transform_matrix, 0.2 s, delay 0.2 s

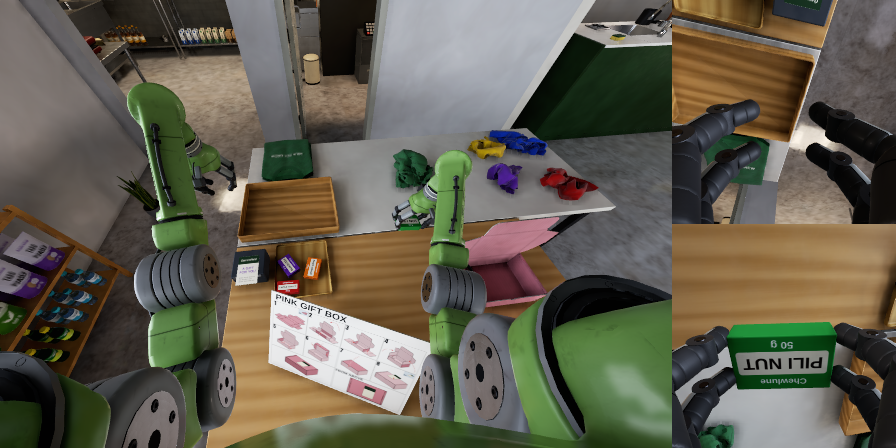R 536 -316 1034, 9 16 -98, -1 99 16, 75, tips 18 -47 146, 18 44 147, -18 44 146, -18 -46 147. L 615 262 1202, 24 0 -97, -17 98 -4, 36, tips 18 26 146, 18 -26 146, -18 -26 147, -18 26 146. Base. Camera 108 -9 1649, 59 -7 -81, -12 -99 0
right matrix: -0.996 -0.013 0.085 0.536 0.001 0.987 0.161 -0.316 -0.086 0.161 -0.983 1.034; gripper: 0.075; thumb: 0.018 -0.047 0.146; index: 0.018 0.044 0.147; middle: -0.018 0.044 0.146; ring: -0.018 -0.046 0.147
left matrix: -0.955 -0.174 0.242 0.615 -0.179 0.984 0.000 0.262 -0.238 -0.044 -0.970 1.202; gripper: 0.036; thumb: 0.018 0.026 0.146; index: 0.018 -0.026 0.146; middle: -0.018 -0.026 0.147; ring: -0.018 0.026 0.146
base: 0.000 0.000 0.000

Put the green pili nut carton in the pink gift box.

right matrix: -0.997 -0.004 0.076 0.479 0.008 0.987 0.161 -0.396 -0.075 0.161 -0.984 1.063; gripper: 0.060; thumb: 0.018 -0.039 0.146; index: 0.018 0.031 0.146; middle: -0.018 0.031 0.145; ring: -0.018 -0.032 0.146
